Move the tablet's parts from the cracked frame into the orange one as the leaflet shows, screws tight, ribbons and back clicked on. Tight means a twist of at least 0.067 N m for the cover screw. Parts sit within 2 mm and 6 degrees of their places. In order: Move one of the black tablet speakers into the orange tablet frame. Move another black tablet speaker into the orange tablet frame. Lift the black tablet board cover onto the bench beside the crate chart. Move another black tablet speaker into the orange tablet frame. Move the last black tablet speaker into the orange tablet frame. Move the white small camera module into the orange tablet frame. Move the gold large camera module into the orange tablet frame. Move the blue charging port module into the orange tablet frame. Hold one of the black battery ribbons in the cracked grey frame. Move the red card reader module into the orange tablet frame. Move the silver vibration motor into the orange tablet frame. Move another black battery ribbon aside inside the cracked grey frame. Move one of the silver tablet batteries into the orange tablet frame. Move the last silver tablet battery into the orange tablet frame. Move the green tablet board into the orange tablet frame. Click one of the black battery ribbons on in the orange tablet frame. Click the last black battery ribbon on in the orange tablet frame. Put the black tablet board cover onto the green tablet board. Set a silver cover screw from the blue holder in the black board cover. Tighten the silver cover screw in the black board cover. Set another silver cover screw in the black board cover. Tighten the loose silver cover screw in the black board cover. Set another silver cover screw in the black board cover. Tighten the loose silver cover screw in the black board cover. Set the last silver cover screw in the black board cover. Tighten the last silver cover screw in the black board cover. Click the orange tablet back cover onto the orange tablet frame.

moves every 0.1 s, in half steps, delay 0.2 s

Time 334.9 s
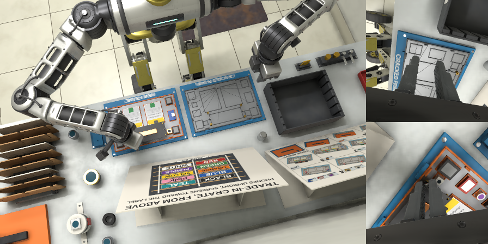C573 R445742307500600501410500544008e378702330 L551721358500600500524500403025e599676410

R497500501500506500500
R500500500500510500500
R500500500500512500500
R500502500500510500500
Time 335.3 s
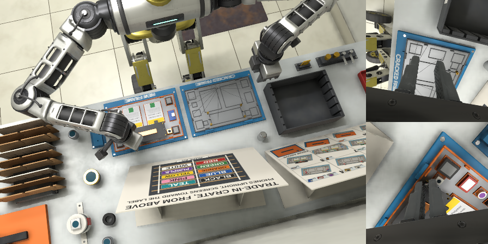C573 R445742307501600501412500548008e378702330 L551721358500600500524500403025e599676410

hold
R500502500502504501500
R500502500502506501500
hold
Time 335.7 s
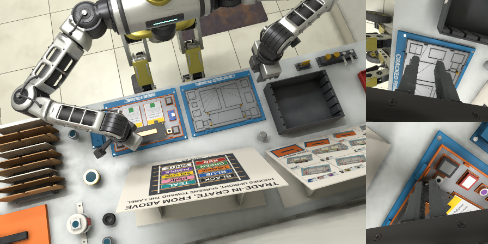C573 R445742307501600501415500552008e378702330 L551721358500600500524500403025e599676410

R500502500500504500500
R500502500500506500500
hold
R500502500500504500500
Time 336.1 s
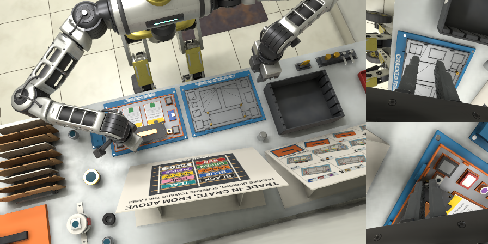C573 R445742307501600502417500555008e378702330 L551721358500600500524500403025e599676410

R500502500500506500500
R500502500500506500500
R500502500500504500500
hold
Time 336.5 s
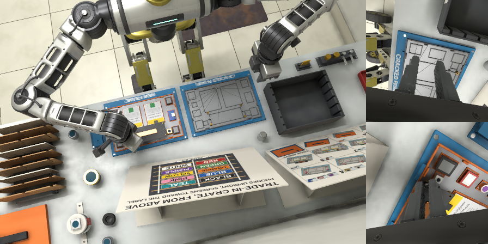C573 R445742307501600502419500558008e378702330 L551721358500600500524500403025e599676410

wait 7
R498500499
hold
hold
hold
hold
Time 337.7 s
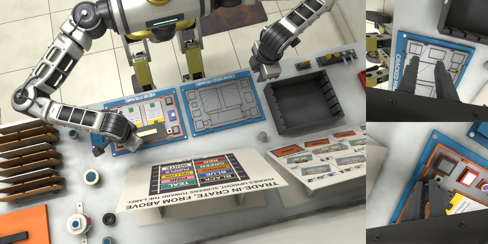C573 R445742307501600502419500559008e378702330 L551721358500600500524500403025e599676410

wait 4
R500498500499506502500
R500498500499512502500
R500498500500514500500
R500500500500496500500
hold
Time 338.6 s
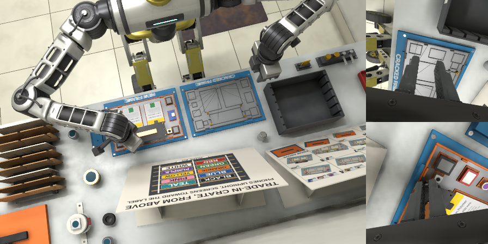C573 R445742307501600501423500563008e378702330 L551721358500600500524500403025e599676410

hold
hold
hold
R500500500500510500500
R500500500500522500500
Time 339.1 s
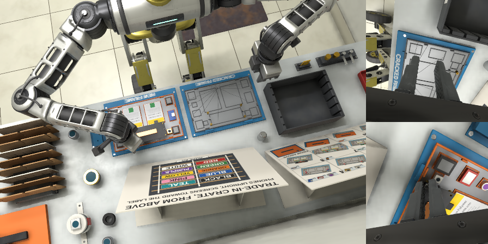C573 R445742307501600501421500561008e378702330 L551721358500600500524500403025e599676410

R500500500500526500500
R500500500500526500500
R500500500500520500500
R500500500500514500500
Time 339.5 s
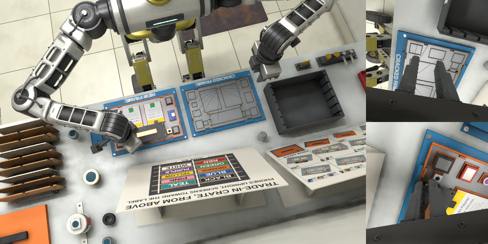C573 R445742307501600501430500572008e378702330 L551721358500600500524500403025e599676410

R500500500500510500500
R500500500500510500500
R500500500500508500500
R500500500500510500500
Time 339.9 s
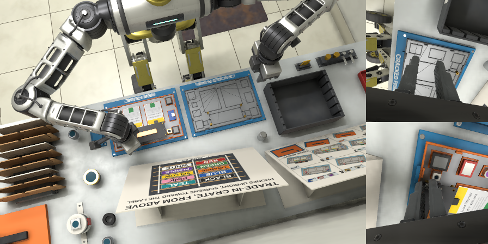C573 R445742307501600501438500579008e378702330 L551721358500600500524500403025e599676410

R500500500500516500500
R500500500500524500500
R500500500500526500500
R500500500500526500500
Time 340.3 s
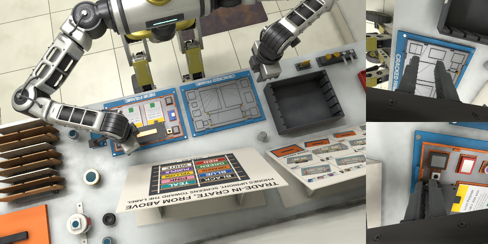C573 R445742307501600501446500584008e378702330 L551721358500600500524500403025e599676410

R500500500500528500500
R500500500500526500500
R500500500500520500500
R500500500500514500500
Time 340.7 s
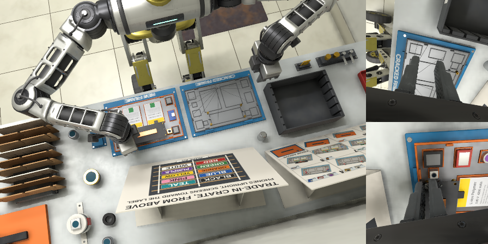C573 R445742307501600501464500593008e378703330 L551721358500600500524500403025e599676410

R500500500500510500500
R500500500500508500500
R500500500500508500500
R500498500500510500500
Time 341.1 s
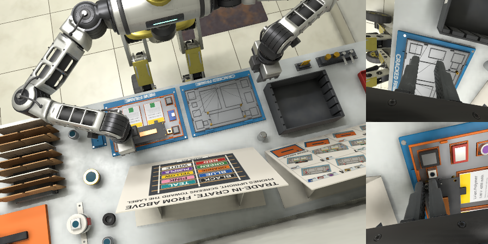C573 R445742307501600501474500596008e378703330 L551721358500600500524500403025e599676410

R500498500500510500500
R500498500500508500500
R500498500500508500500
R500498500500510500500
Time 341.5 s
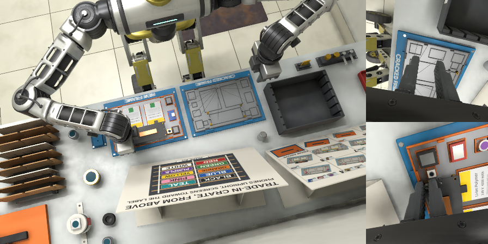C573 R445742307501600501480499598008e378703330 L551721358500600500524500403025e599676410

R500498500500510500500
R500498500500508500500
R499498502500506500500
hold
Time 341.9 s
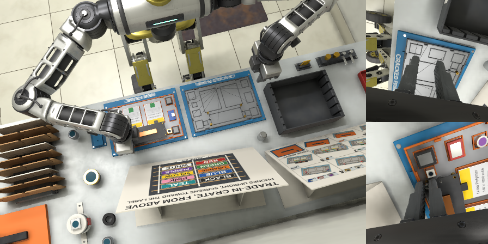C573 R445742307501600501487499599008e378703330 L551721358500600500524500403025e599676410

hold
hold
R500498500500500500500
hold
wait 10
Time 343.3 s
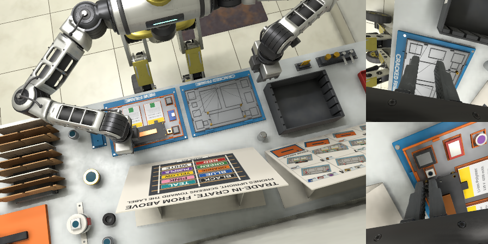C573 R445742307501600500488500599008e378703330 L551721358500600500524500403025e599676410

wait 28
R499500502500500500506
hold
hold
hold
R500500500500488500500
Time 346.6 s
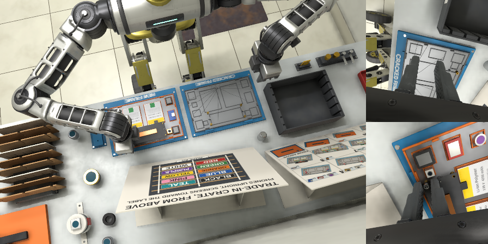C573 R445742308502600500488500599014e378703330 L551721358500600500524500403025e599676410

R500500500500452500500
R500500500500418500500
R502502501500402500500
R500502500500400500500
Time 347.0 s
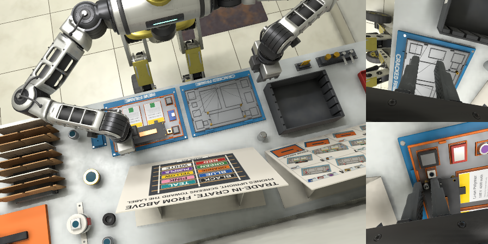C573 R445742307501600501457500590014e378703330 L551721358500600500524500403025e599676410

R500500500500400500500
R498500499500402500500
R498500499500402500500
R498500499500400500500
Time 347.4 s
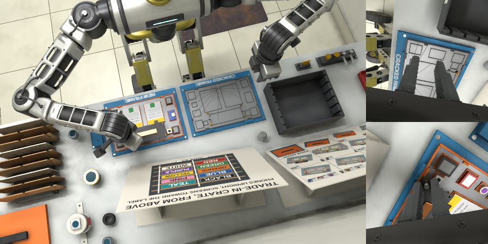C573 R445742307501600501408500538014e378703330 L551721358500600500524500403025e599676410

R500500500500400500500e501490498
R500500500500400500500
R500500500500400500500
R500500500500414500500
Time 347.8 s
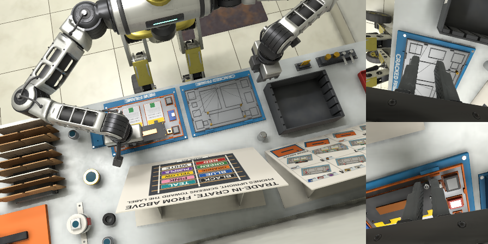C573 R445742307499600501406500466014e378701330 L551721358500600500524500403025e599676410

R500500500500450500500
hold
hold
hold
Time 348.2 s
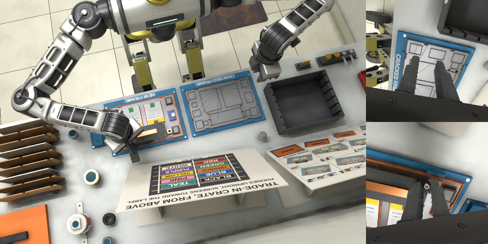C573 R445742307499600501427500431014e379701330 L551721358500600500524500403025e599676410

hold
R503500499
R503500499500500500487
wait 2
R500500500
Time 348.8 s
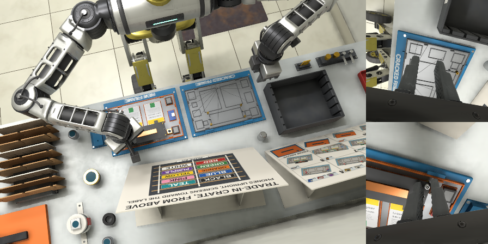C573 R446742307499600501427500432008e379701329 L551721358500600500524500403025e599676410

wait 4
R500500500500514500500
R500500500500528500500
R500500500500534500500
R500500500500532500500
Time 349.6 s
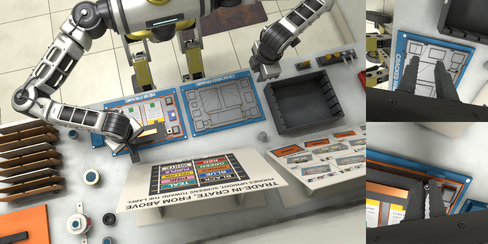C573 R446742307499600501423500436008e379701329 L551721358500600500524500403025e599676410

R500500500500524500500
R500500500500516500500
R500500500500512500500
R500500500500512500500
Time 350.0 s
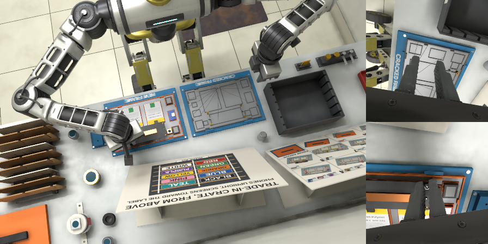C573 R446742307499600501412500453008e379701330 L551721358500600500524500403025e599676410

R500500500500512500500
R500500500500514500500
R502500501500520500500
R500500500500500500500
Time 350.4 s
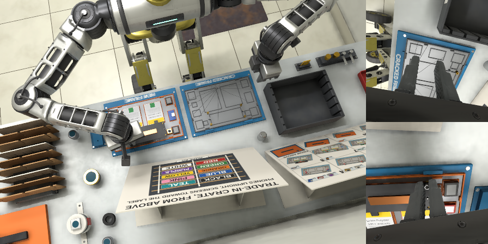C573 R445742307499600501408500461008e379701330 L551721358500600500524500403025e599676410

hold
hold
hold
hold
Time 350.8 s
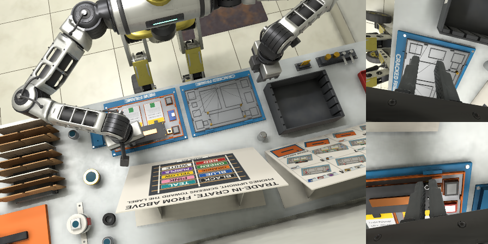C573 R445742307499600501407500463008e379702330 L551721358500600500524500403025e599676410

R500500500500500500515
R500500500500500500509
hold
hold
hold
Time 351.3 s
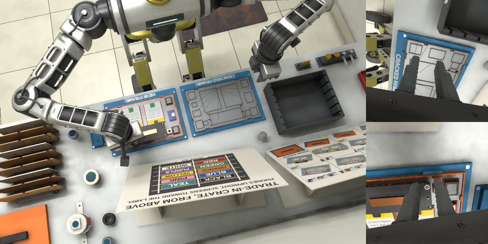C573 R446742307499600501407500463017e379702330 L551721358500600500524500403025e599676410

hold
R500496500
R500490500
R495482502
R487478505
R469482510500498500500
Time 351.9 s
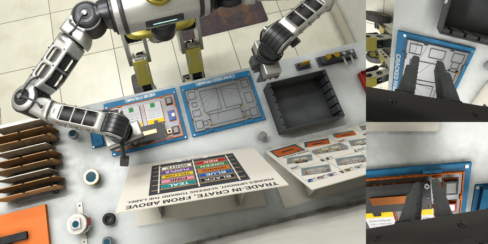C573 R445741307499600501407500462017e379701330 L551721358500600500524500403025e599676410

R451488516500494500500
R434496521500490500500
R421504526500488500500
R416506531498486499500
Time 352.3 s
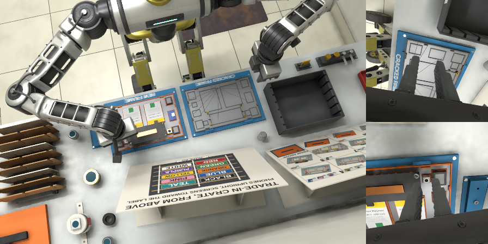C573 R437738310499600501408500460017e370699336 L551721358500600500524500403025e599676410

R419506530498486499500
R437506523500488500500
R456508516500492500500
R472512509
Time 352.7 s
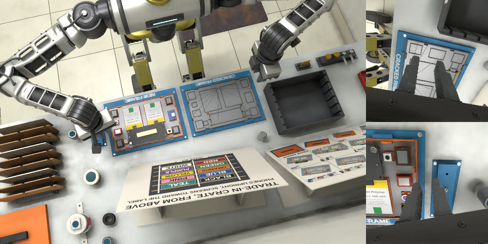C573 R420739316500600500413500451017e357696351 L551721358500600500524500403025e599676410

R482514505
R491512500
R496510500
hold
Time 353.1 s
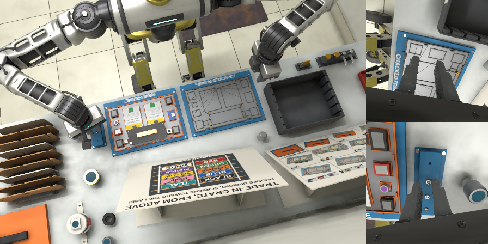C573 R415741318500600500414500449017e354696356 L551721358500600500524500403025e599676410

R500502500
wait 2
R500502500
R500504500
R500506500
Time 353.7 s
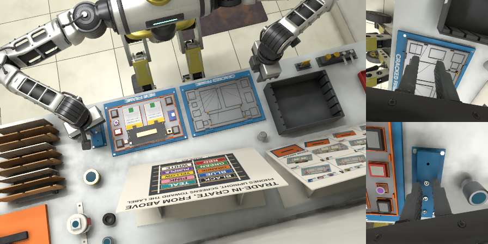C573 R414742318500600500414500449017e354696356 L551721358500600500524500403025e599676410

R500508500
R500508500
R500506500
R500504500
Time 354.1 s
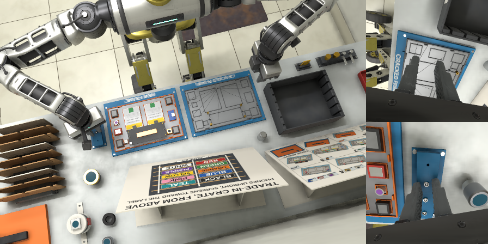C573 R414744318500600500414500449017e354696356 L551721358500600500524500403025e599676410

R501504498
hold
R500502500
hold
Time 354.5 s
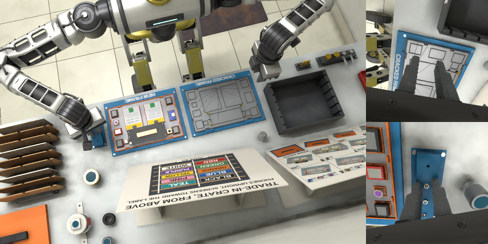C573 R415745317500600500414500449017e354696356 L551721358500600500524500403025e599676410

hold
hold
R500500500500498500490
hold
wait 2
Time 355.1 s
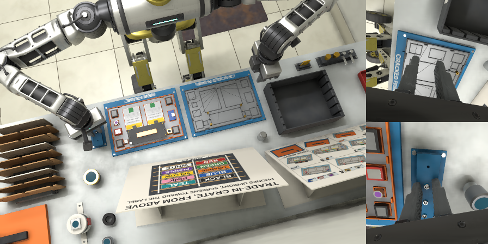C573 R415745318500600500415500448008e354696356 L551721358500600500524500403025e599676410

R500500500500500500497
R500500500500500500505
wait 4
R500498500
R500494500
R500490500
R500484500
R506478501
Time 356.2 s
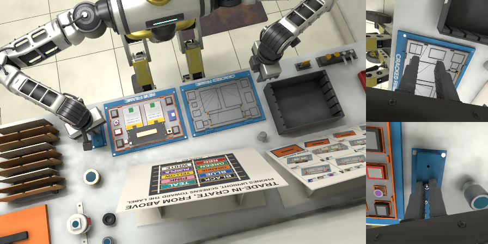C573 R414744318500600500415500448008e354696356 L551721358500600500524500403025e599676410

R513474501
R523476503
R533480504
R546490505
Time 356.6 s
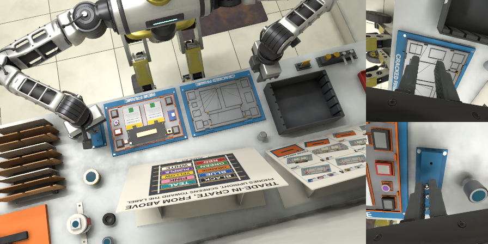C573 R417739318500600500414500448008e355696353 L551721358500600500524500403025e599676410

R554498506
R565502507e543508447
R574500506
R582500508
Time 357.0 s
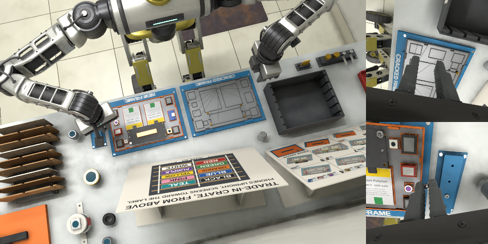C573 R429738319500600500415500448008e362698344 L551721358500600500524500403025e599676410

R585502511
R587502510e573496443
R587500510e575482448
R583498510
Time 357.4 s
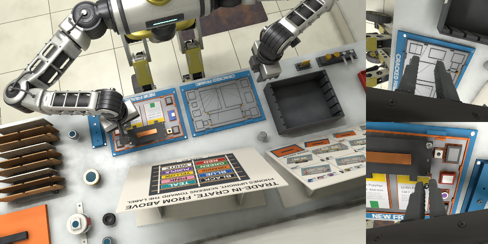C573 R447738321500600500415500448008e377699330 L551721358500600500524500403025e599676410

R573500513
R563500510e558488473
R553500508e548476480
R543502506
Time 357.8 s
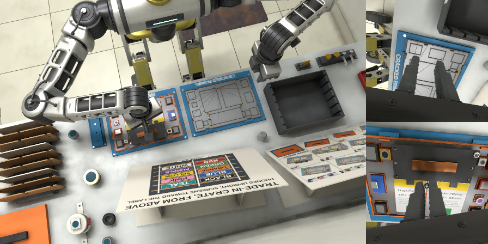C573 R463738324500600500414500448008e392697322 L551721358500600500524500403025e599676410

R531504505
R522508505
R516510503
R511508500
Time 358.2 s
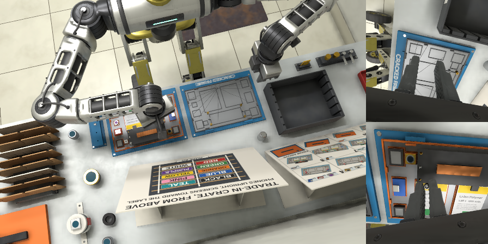C573 R470738325500600500414500448008e399695320 L551721358500600500524500403025e599676410

R507506499
hold
hold
hold
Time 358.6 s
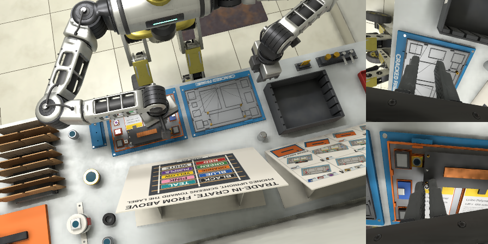C573 R472740325500600500415500448008e401696319 L551721358500600500524500403025e599676410

hold
R502502501
hold
R502502501
R502502501
hold
R500502500
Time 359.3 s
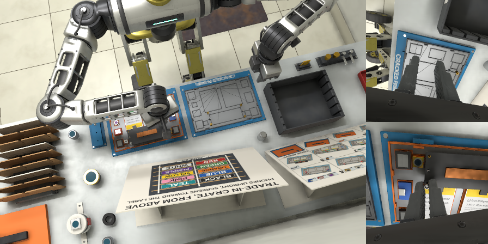C573 R472740325500600500415500448008e401696319 L551721358500600500524500403025e599676410

hold
R500502500
hold
hold
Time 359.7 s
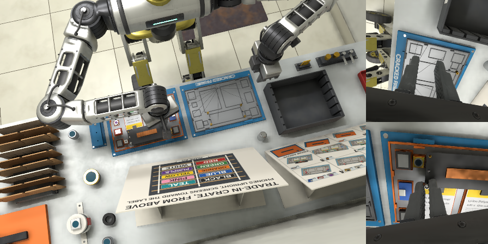C573 R472741325500600500415500448008e401696319 L551721358500600500524500403025e599676410

hold
hold
R498500499
hold
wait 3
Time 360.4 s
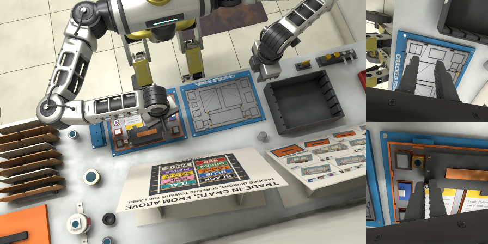C573 R472741325500600500415500448008e401696319 L551721358500600500524500403025e599676410

hold
hold
R502502501
hold
R499502502
R500500500
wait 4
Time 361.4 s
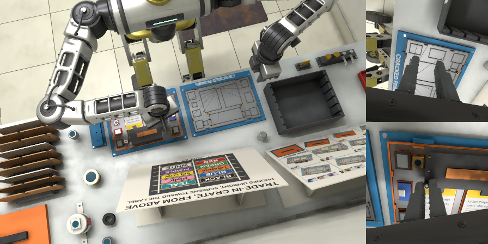C573 R472741325500600500415500448008e401696319 L551721358500600500524500403025e599676410

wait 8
R500502500
hold
hold
R500502500
R500502500
R500502500
R500502500
R500502500
hold
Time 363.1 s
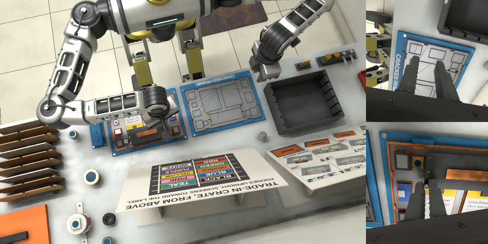C573 R472741325500600500415500448008e401697319 L551721358500600500524500403025e599676410

R500502500
hold
hold
R500500500
R500502500
